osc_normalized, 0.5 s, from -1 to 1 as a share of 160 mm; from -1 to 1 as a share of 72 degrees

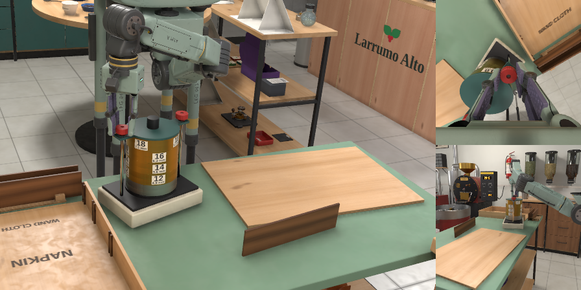R 705 -322 238, 0 0 -100, -61 -80 0, 29. Base. Camera 1925 -720 805, -80 43 -42, 44 90 8

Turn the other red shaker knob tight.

[0.001, -0.002, -0.001, 0.000, 0.000, -0.765, 1.00, 0.000, 0.000, 0.000]
